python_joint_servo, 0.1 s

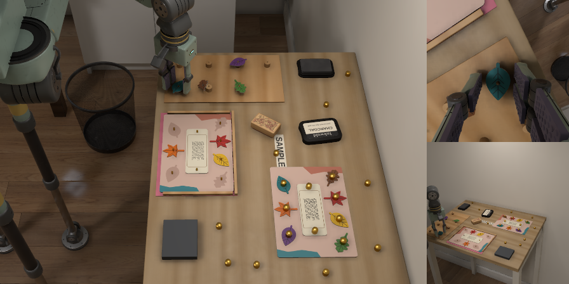R joints -93 98 76 136 74 94 76, 521 131 28, 0 0 -100, -86 50 0, 38. Torso joints 567. Base. Camera 602 -820 1016, 0 61 -79, 100 0 0
arm.servo_j([-1.627, 1.715, 1.331, 2.366, 1.292, 1.634, 1.333])
arm.gripper.move(0.038)
torso.move(0.567)
base.move(0.000, 0.000, 0.000)

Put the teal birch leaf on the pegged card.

arm.servo_j([-1.627, 1.716, 1.331, 2.366, 1.291, 1.633, 1.325])
arm.gripper.move(0.024)
